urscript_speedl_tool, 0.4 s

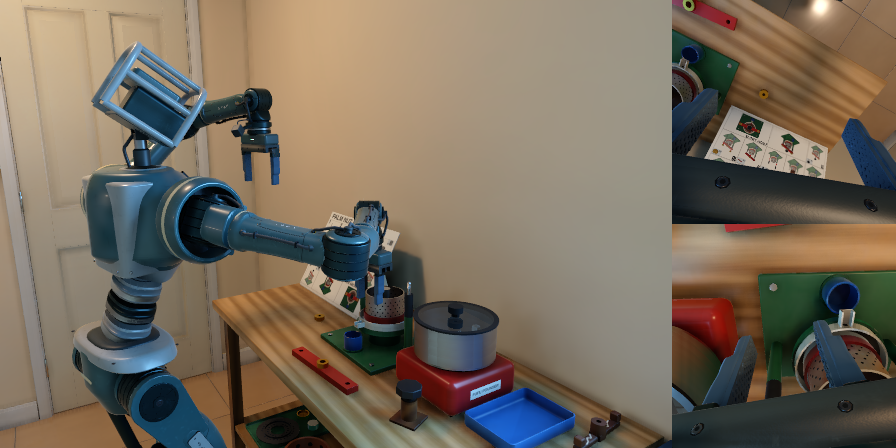R 75 450 1199, 0 100 -1, -67 1 75, 51. L -207 178 1396, 0 100 0, -71 0 71, 110. Base. Camera 640, 0 22 98, 100 2 0

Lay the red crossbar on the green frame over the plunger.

speedl(in_tool([0.150, 0.093, 0.145, 0.00, -0.01, 0.13]), a=5) # right
rq_move(135) # right
speedl(in_tool([0.000, 0.000, 0.000, 0.00, 0.00, 0.00]), a=5) # left
rq_move(0) # left
set_base([0.000, 0.000, 0.000])
